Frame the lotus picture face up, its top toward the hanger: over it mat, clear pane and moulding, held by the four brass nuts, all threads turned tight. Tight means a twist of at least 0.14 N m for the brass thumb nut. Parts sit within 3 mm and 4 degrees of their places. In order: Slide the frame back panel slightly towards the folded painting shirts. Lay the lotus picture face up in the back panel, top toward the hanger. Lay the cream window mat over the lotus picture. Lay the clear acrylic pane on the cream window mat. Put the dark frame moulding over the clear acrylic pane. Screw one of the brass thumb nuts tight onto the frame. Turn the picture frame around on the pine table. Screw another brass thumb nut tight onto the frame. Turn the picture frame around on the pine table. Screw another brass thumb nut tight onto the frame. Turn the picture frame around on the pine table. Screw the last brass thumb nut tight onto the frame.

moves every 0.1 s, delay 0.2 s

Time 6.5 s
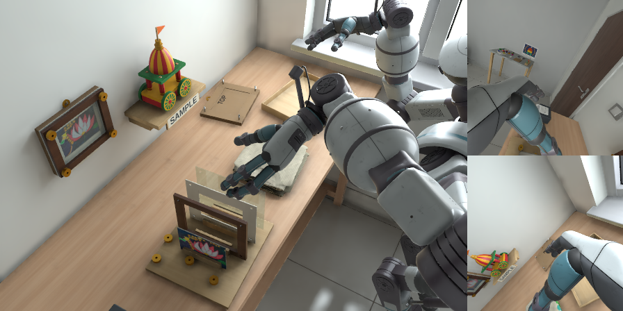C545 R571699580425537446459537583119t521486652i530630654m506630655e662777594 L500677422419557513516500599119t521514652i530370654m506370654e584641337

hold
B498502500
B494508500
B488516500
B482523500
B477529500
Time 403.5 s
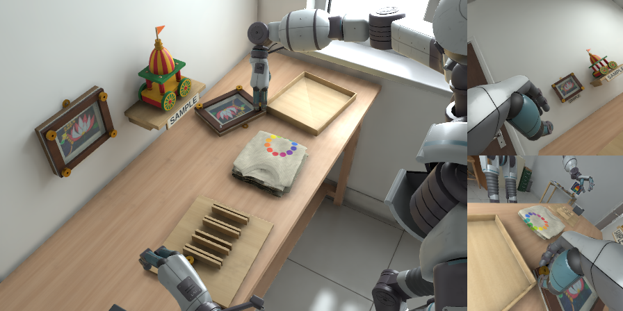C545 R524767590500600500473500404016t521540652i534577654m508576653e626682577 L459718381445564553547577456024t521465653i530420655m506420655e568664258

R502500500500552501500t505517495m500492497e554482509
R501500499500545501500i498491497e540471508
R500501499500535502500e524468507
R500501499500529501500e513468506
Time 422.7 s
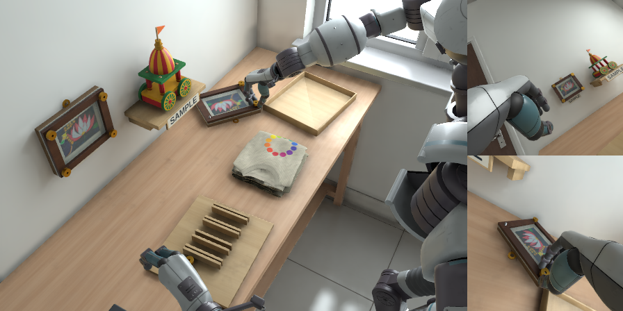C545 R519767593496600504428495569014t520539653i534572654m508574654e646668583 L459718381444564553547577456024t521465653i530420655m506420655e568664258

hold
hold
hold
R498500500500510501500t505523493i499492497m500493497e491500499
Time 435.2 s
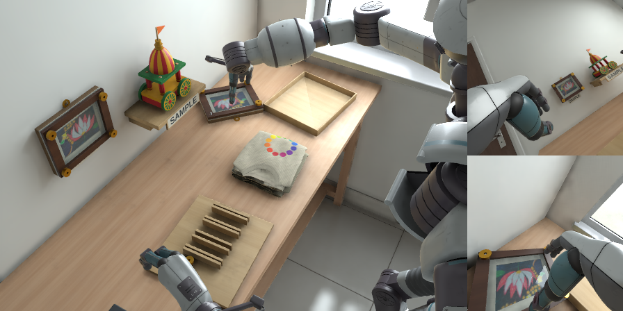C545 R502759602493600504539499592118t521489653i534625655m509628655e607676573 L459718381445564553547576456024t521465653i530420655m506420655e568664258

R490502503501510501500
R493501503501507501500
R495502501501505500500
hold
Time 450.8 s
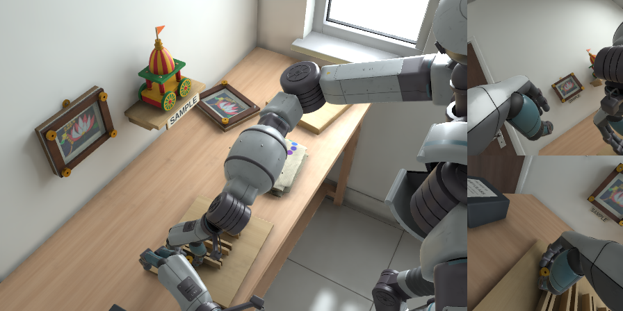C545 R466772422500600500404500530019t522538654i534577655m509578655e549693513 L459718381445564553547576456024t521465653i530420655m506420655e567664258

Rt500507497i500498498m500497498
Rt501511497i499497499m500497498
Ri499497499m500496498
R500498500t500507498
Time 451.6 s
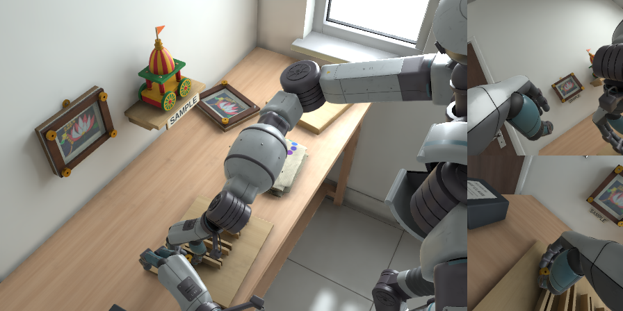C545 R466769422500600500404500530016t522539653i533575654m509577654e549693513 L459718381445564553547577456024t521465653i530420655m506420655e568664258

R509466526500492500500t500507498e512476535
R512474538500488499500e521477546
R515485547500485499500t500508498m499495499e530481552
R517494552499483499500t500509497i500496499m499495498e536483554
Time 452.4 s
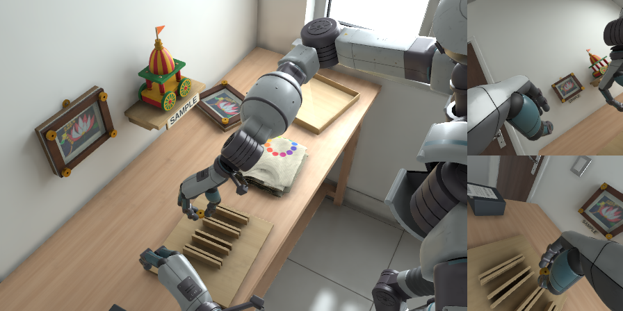C545 R476753451500600500400500497015t522540652i534575654m509577654e564676544 L459718381445564553547577456024t521465653i530420655m506420655e568664258

R517498554500482499500e542477536
R518499554499482499500e541476532
R518499554499483499500e538474527
R517498554499483499500e536472523
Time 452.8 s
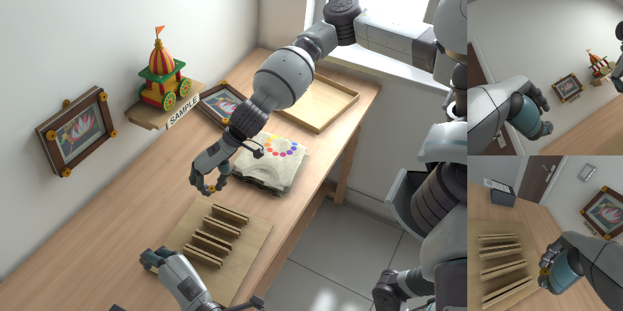C545 R483752474500600501404500471015t522540652i534575654m509577654e581668561 L459718381445564553547576456024t521465653i530420655m506420655e567664258

R517500553499483499500e532476518
R516500552500483500500e531482516
R515500551500484500500
R515500550499484499500
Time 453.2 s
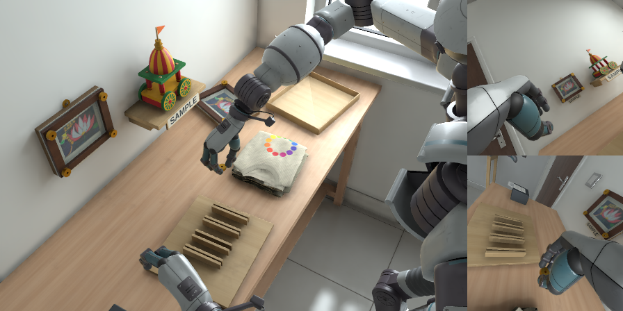C545 R490751496500600500414500448015t522540652i534575654m509577654e597657571 L459718381445564553547577456024t521465653i530420655m506420655e567664258

R516499551499483499500
R517501552500483499500
R517502554500483499500e523515506
R517501554500482499500t499509498e518512504
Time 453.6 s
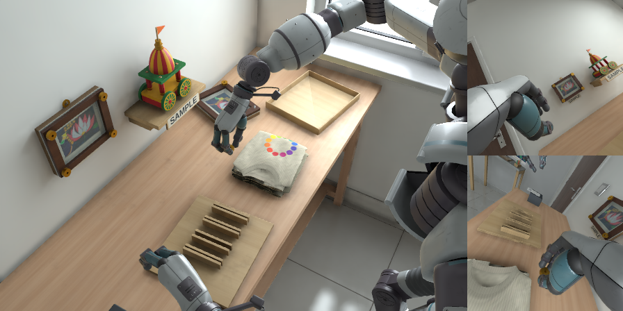C545 R496751517499600500429500429015t522540652i534575654m509577654e610659577 L459718381445564553547577456024t521465653i530420655m506420655e568664258

R517501553500482499500e513511502
R517502553500483499500e509509501
R517502554500483499500e504506500
R517502555500482499500e499505499
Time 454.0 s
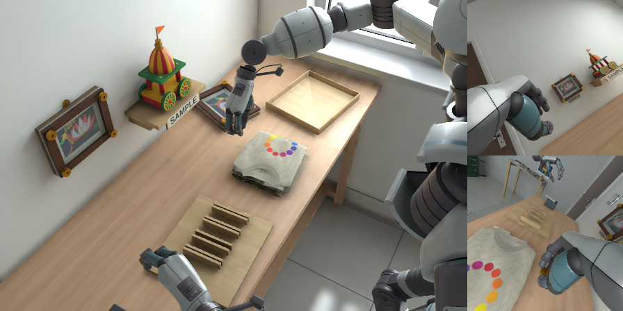C545 R504751540499600500449500414015t522540653i534574654m509577654e619665579 L459718381445564553547577456024t521465653i530420655m506420655e568664258

R517502554500482499500e495504498
R517502554501482499500e491503498
R517503554501483499500e488502497
R517504553501483499500e483503496
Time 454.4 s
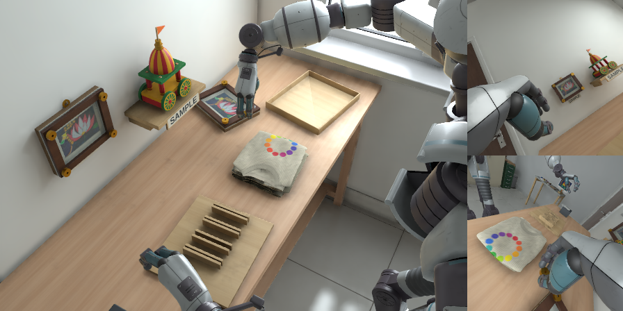C545 R511752562499600499473499404015t522540653i534574654m509577654e620667579 L459718381445564553547576456024t521465653i530420655m506420655e568664258

R514509547501485499500e481505494
R512518538501487498500e479509492
R508522526501491498500e481510492
R504520514
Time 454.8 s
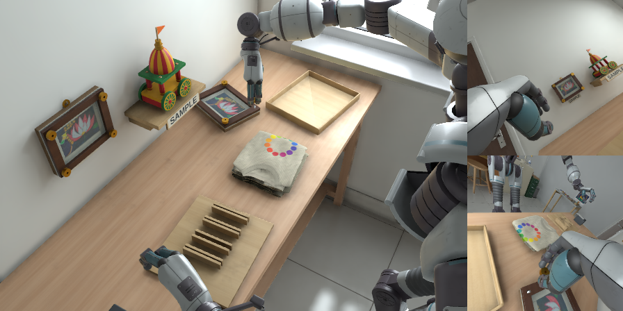C545 R517754583499600499496499400015t522540653i534574654m509577654e615669577 L459718381445564553547576456024t521465653i530420655m506420655e568664258

R501513505
R501505501501499500500
Rt499506499i499498500m500495498
hold
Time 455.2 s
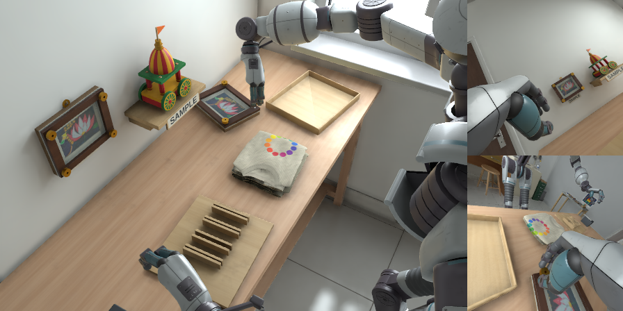C545 R519761588500600499502499400015t522540653i534574654m509577654e610672575 L459718381445564553547576456024t521465653i530420655m506420655e568664258

hold
R500501500t499507498
hold
R499501502
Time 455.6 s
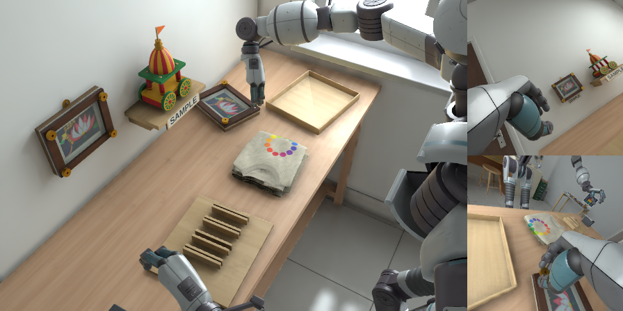C545 R519761588500600500502500400016t521539653i533574654m509577654e610672575 L459718381445564553547576456024t521465653i530420655m506420655e568664258

R496502505
R496504505
R497505502
R499505500
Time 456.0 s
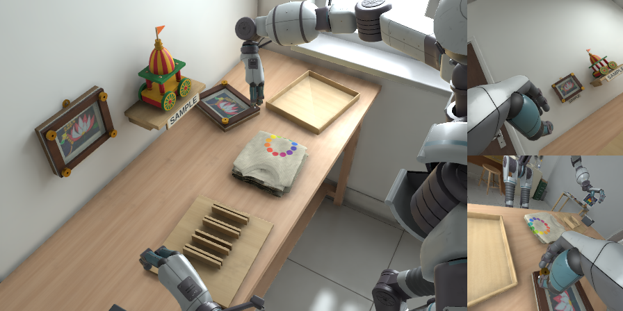C545 R518762590500600500502500400016t521539653i533575654m509577654e608673574 L459718381445564553547577456024t521465653i530420655m506420655e568664258

R500505500
R501504500
R500504500
R500504500
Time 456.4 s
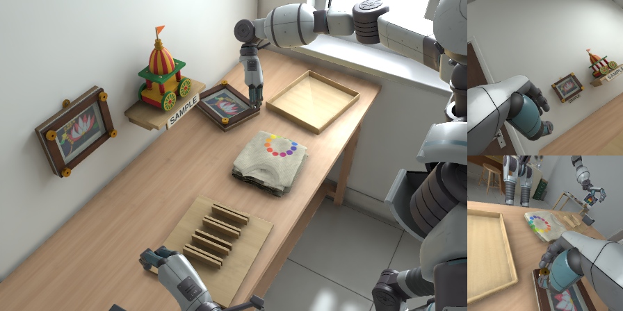C545 R518764590500600500502500400016t521539653i533575654m509577654e607674573 L459718381445564553547576456024t521465653i530420655m506420655e568664258

R500504500
R500504500t500508498
R500505500t500509498m500495498
Rt500510497i500497499m500494498
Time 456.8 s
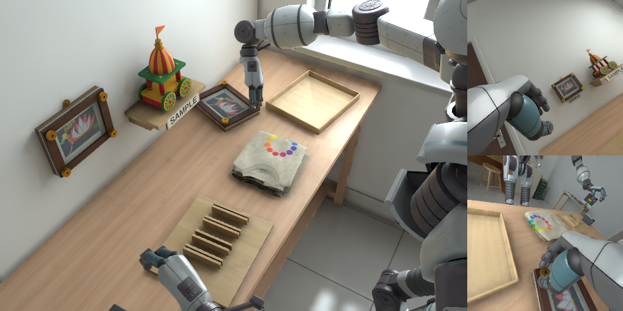C545 R517765590500600500502500400016t521539653i533574654m509577654e606675573 L459718381445564553547577456024t521465653i530420655m506420655e568664258

hold
hold
R502502499
R503501499
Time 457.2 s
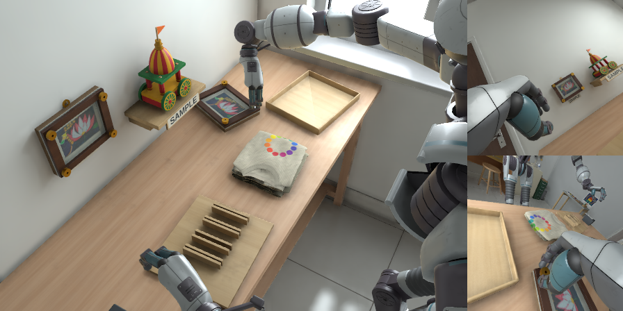C545 R517765590500600500502500400015t521539653i534574654m509576654e606675573 L459718381445564553547577456024t521465653i530420655m506420655e568664258

R503501500
R501500502t500508498i499498499m500495498
R500499503t500506498i499499499
R499500502
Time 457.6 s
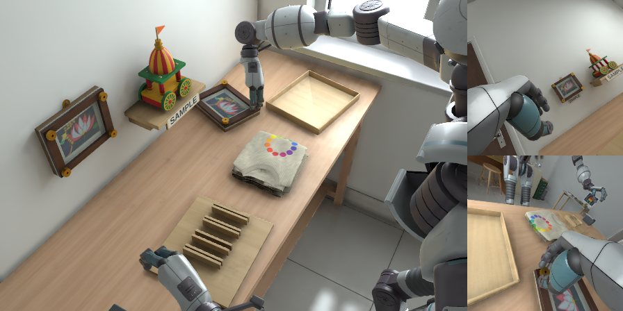C545 R518765590500600500502500400015t521540653i534574654m509577654e607675573 L459718381445564553547576456024t521465653i530420655m506420655e568664258

R498500501
R497501500
R497500500
R497500498
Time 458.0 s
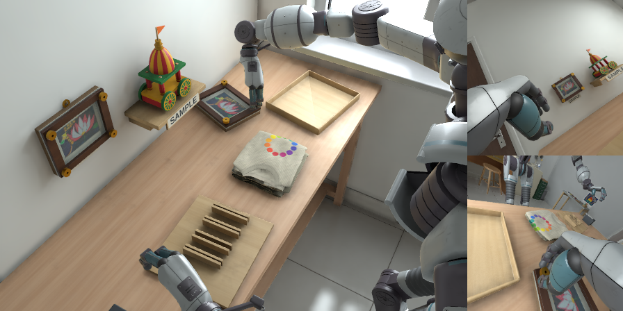C545 R518765590500600500502500400016t521539653i533575654m509577654e606676573 L459718381445564553547577456024t521465653i530420655m506420655e568664258

R498500497
R499501497
R500500498
R501500498
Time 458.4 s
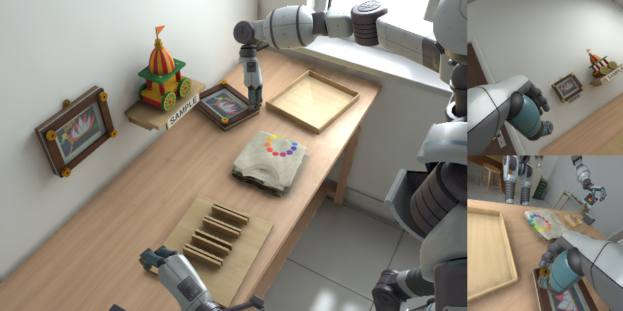C545 R517765590500600500502500400016t521539652i533575654m509577654e606676573 L459718381445564553547577456024t521465653i530420655m506420655e568664258

R502500498
R503501499
R503500501
R503500502
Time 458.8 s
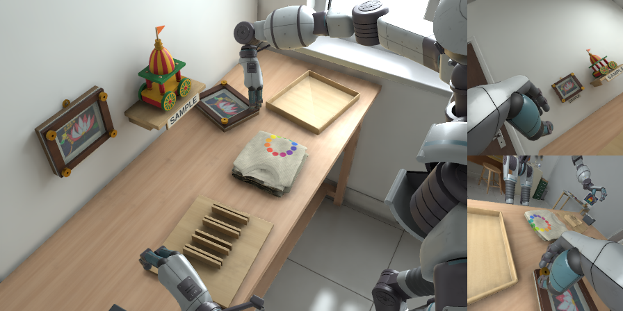C545 R517765589500600500502500400016t521539653i533575654m509577654e606676573 L459718381445564553547576456024t521465653i530420655m506420655e568664258

R501500502
R499500502
R498501501e495497499
hold
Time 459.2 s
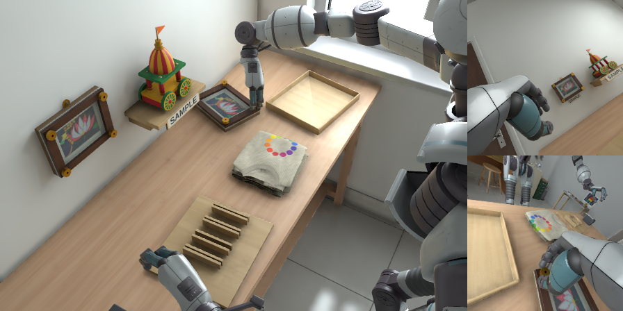C545 R518766590500600500502500400016t521539653i533575654m509577654e607676573 L459718381445564553547577456024t521465653i530420655m506420655e568664258

R499501500
hold
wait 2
R499501500500506500500t501511497i500496499m499494497
R499502500500515500500t501513497i499495499m499493497
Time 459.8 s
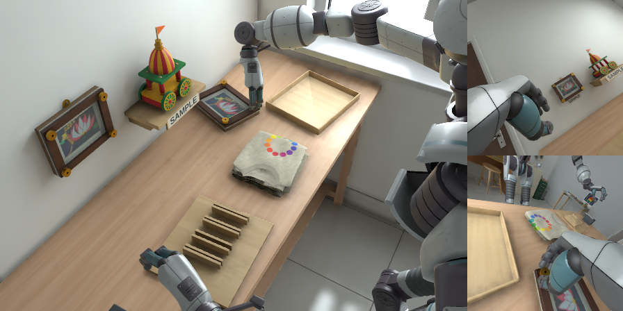C545 R518766590500600500502500400016t521539652i533575654m509577654e606675573 L459718381445564553547577456024t521465653i530420655m506420655e568664258

R500502500501532500500t501514496m499492497
R501502500501547500500i499495499e556494517
R501502500500553501500t499515496i499493498m500492497
R501502500499552501500t500518494i499491497m500491496e559487513
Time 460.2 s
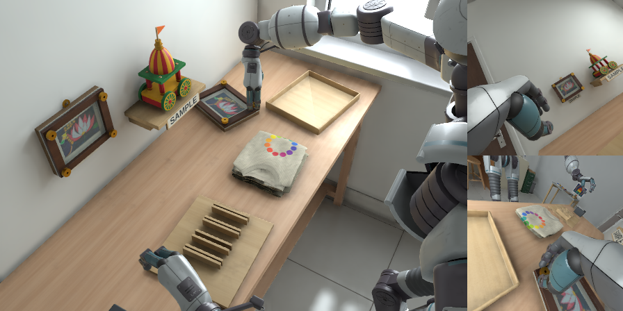C545 R517766590501600501479501402015t522540652i534575654m508576653e613675576 L459718381445564553547577456024t521465653i530420655m506420655e568664258

R501502499499545502500
R501501499500537502500
R501501500501533501500i498493498e523482505
R500502500500530500500
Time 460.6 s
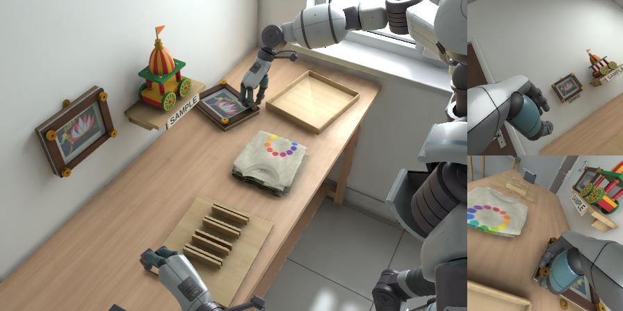C545 R517766590501600500419501441014t522541652i534574654m509576653e635670582 L459718381445564553547577456024t521465653i530420655m506420655e568664258

R500502500500525501500
R500502500500520501500e501478502
R501502500501517500500
R501502500501517500500e492473501
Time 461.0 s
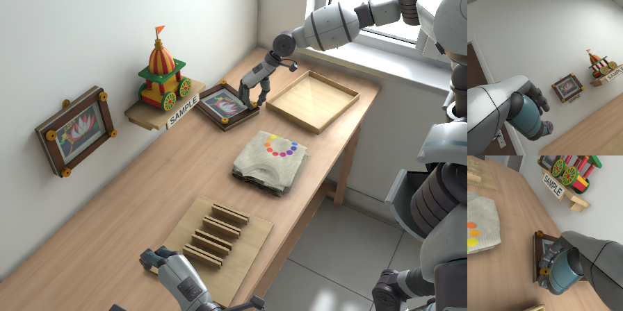C545 R517766590501600500402501481014t522541652i534574654m509576653e642663583 L459718381445564553547577456024t521465653i530420655m506420655e568664258

R501502500500517500500e491475500
R501502500500517500500
R501502500500518499500
R501502500500520499500
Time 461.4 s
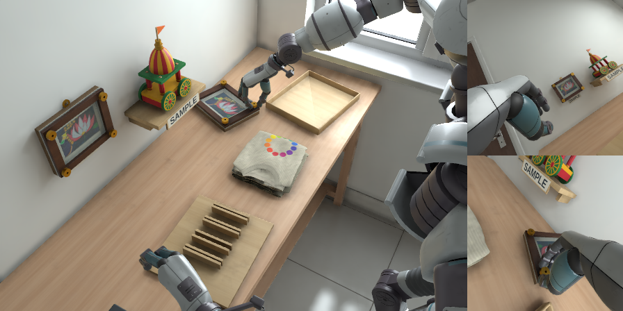C545 R517766589500600500400500506014t522541652i534574654m509576653e640652584 L459718381445564553547577456024t521465653i530420655m506420655e568664258

R500502501501522499500
R500502501501523500500e502513500
R500502501501524500500
R500501501501529500500
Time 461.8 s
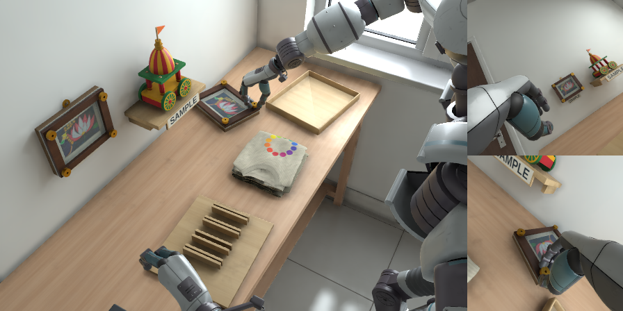C545 R518766589500600499406501534014t522541652i534574654m509576653e641654584 L459718381445564553547577456024t521465653i530420655m506420655e567664258

R499501501501538499500e485513498
R499502501501546499500
R498501500501552499500e461512494
R499501500501555499500t500518495i499491497m500491497e453511492
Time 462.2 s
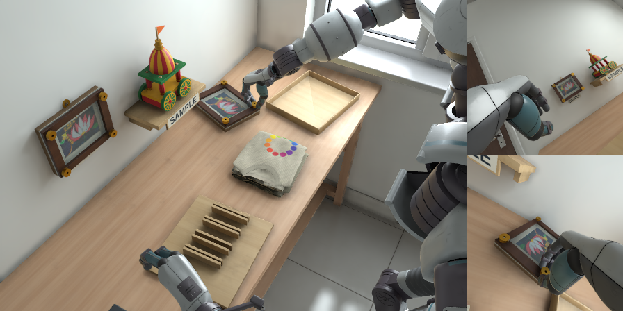C545 R518766589500600499429500570014t522541652i534574654m509576653e639659583 L459718381445564553547577456024t521465653i530420655m506420655e568664258

R499501500501557499500
R499501500501558498500e447516485
R500501500500558498500
R500501500500557498500e451518481
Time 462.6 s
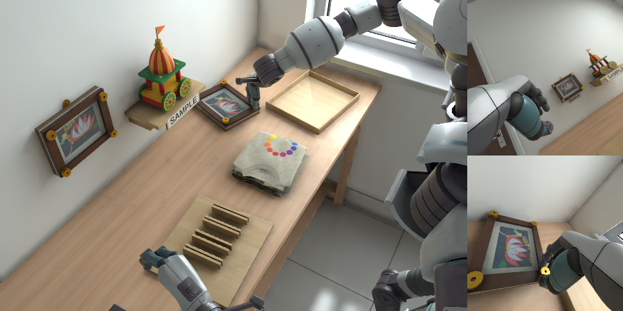C545 R517766589498600500499500600014t521541653i534574654m509576653e622664580 L459718381445565553547576456024t521465653i530420655m506420655e568664258

R500501500500557498500
R499501499500555498500e461520480
R500501499499547498500
R500501499499535498500
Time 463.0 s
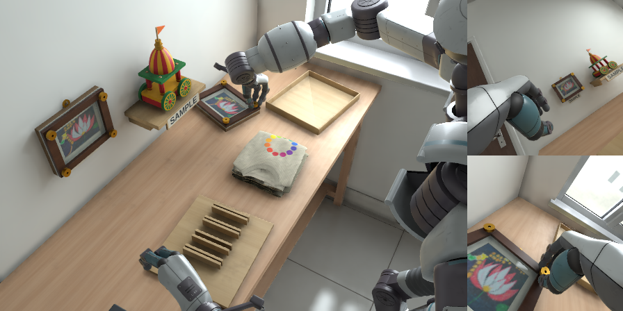C545 R517766590498600501573501568014t521541653i534574654m509576654e604672573 L459718381445564553547576456024t521465653i530420655m506420655e568664258

R500501499499519499500t501517495i498493498
hold
hold
Rt500513496i498494498m500492497
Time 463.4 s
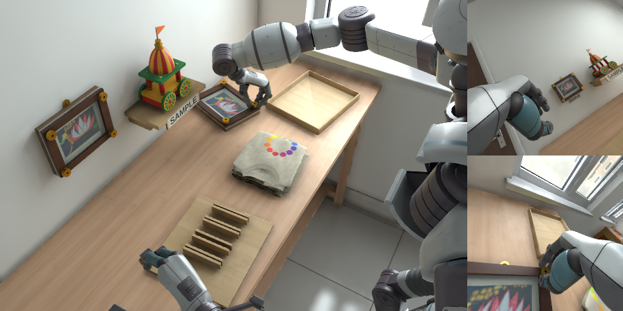C545 R517766590500600501597500523014t521541653i534574654m509576654e595678567 L459718381445564553547576456024t521465653i530420655m506420655e568664258

Rt501515495i498493497
Rt500511497i499495498m500494498
Rt500503499i500498499m500498499
Rt500499500i500500501m499500500
R500500500i500501500m500501500
Ri500501500m500501500
R500500500500498500500t500499500i500501500m500501500
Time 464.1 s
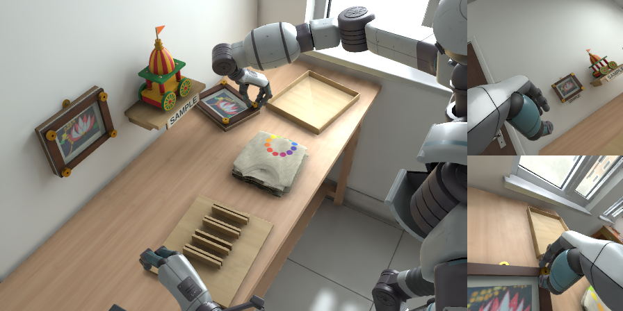C545 R517766590500600500597500523017t521539653i534576655m508577654e595678567 L459718381445564553547577456024t521465653i530420655m506420655e568664258

R500500499500495500500t500497500i500503500m500503500
R500500500500489500500t500492500i500509500m500508500
R500500500500481500500t500491500i499512499m500510500e508490506
R501500500500465500500t500494500i499508500m500506500
R501499500500452500500i500503500m500501500
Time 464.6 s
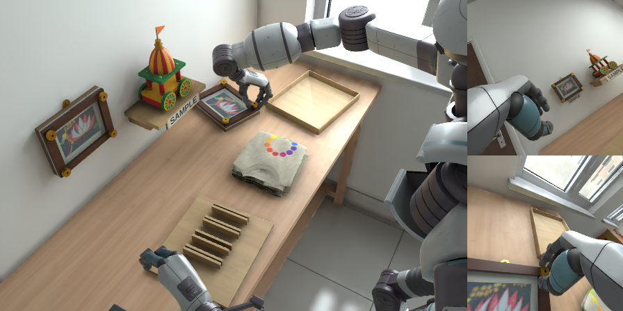C545 R517766589500600500595500530024t521536653i534579654m509581654e596677568 L459718381445564553547577456024t521465653i530420655m506420655e568664258

R502500499500447500500e535480518
R501499499500446501500i500499500
R501499500499445501500e545480518
R501501500499445500500
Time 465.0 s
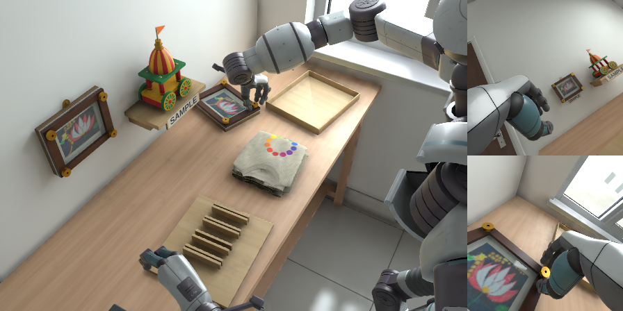C545 R517766589501600500560499580036t521530653i534587654m509587654e606670574 L459718381445564553547577456024t521465653i530420655m506420655e568664258

R501500500499445501500e550484514
R501500499499445502500
R502499500499445502500e550486509
R502500500499447501500
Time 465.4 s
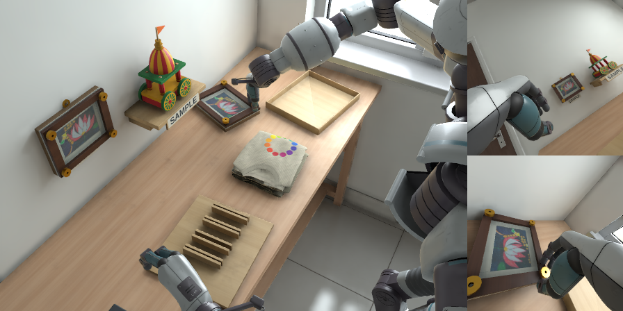C545 R517766589502600500484500599036t521530653i534587654m509586654e624663581 L459718381445564553547577456024t521465653i530420655m506420655e568664258

R500499501499455502500e529488503
R500500501499462502500
R500499502498466501500
R500501501498473500500e499484501
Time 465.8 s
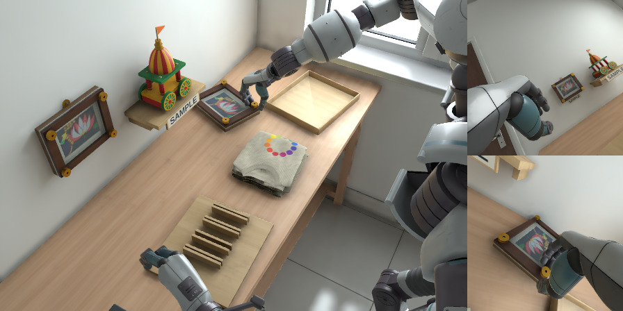C545 R518767589501600501421501561036t521530653i534587654m509586654e639658583 L459718381445564553547577456024t521465653i530420655m506420655e568664258

R499499502499480501500e492480500
R500499501499483501500
R500498501499484501500i500499500
R500501502499485500500
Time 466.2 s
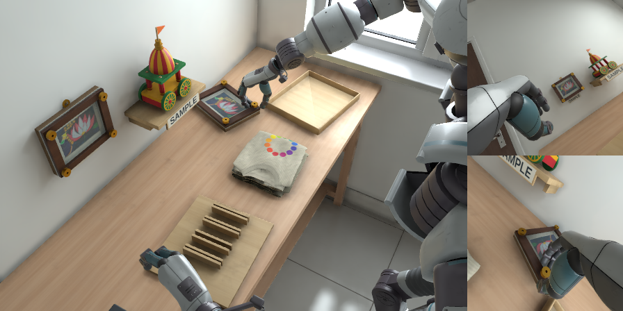C545 R518767589501600501403501525036t521530653i534587654m509586654e640651584 L459719381445565553547576456024t521465653i530420655m506420655e568664258

R499500501500484500500e503511500
R499499500500483500500e510525501
R501501500500481500500e514535500
R501501500499478500500e510539499
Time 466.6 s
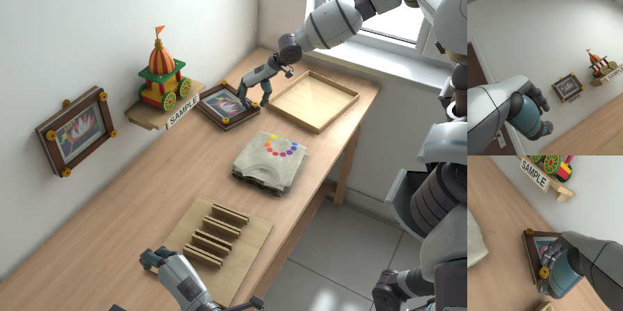C545 R517766590500600500400500502036t521530653i534586654m509586654e638650583 L459718381445564553547577456024t521465653i530420655m506420655e567664258

R499498501500476500500e504536497
R500501500500476500500e498534496
R499500500500471501500e491535494
R499500500500462500500e478540491
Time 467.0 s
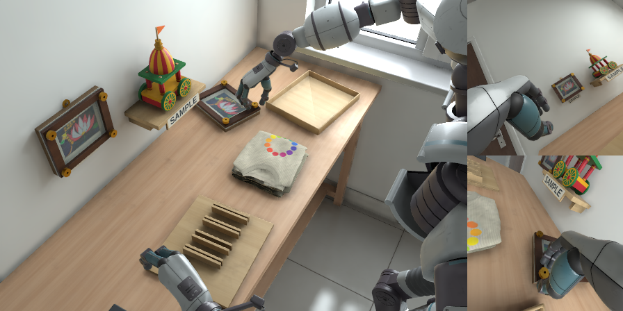C545 R518766590501600500404501471036t521530653i534586654m509586654e642664583 L459718381445564553547576456024t521465653i530420655m506420655e568664258

R499501501500455500500
R499502501500450499500
R498500501500449499500
R498500500500455498500
